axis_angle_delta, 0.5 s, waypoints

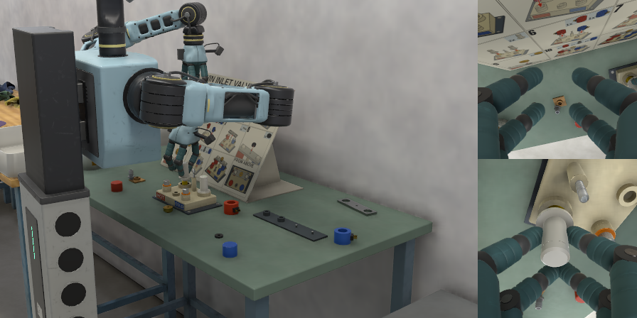R 267 122 852, -11 19 -97, -86 -50 0, 15, tips 19 -18 131, 19 14 131, -19 7 130, -19 -4 130. L 402 284 1033, 0 0 -100, -17 -99 0, 24, tips 19 20 131, 19 -20 131, -19 -19 131, -19 19 131. Base. Camera -462 -1439 1354, 49 83 -27, 86 -51 -1

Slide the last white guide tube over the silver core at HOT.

right position: 0.0 0.0 -0.9; rotation: -0.83 0.56 0.00 0.5; gripper: 0.0; thumb: 0.0 0.7 -0.2; index: 0.0 -1.3 -0.5; middle: 0.0 -1.2 -0.6; ring: 0.0 1.2 -0.7
left position: 0.0 0.0 0.0; gripper: 2.4; thumb: 0.0 0.0 0.1; index: 0.0 0.0 0.0; middle: 0.0 0.0 0.0; ring: 0.0 0.0 0.0
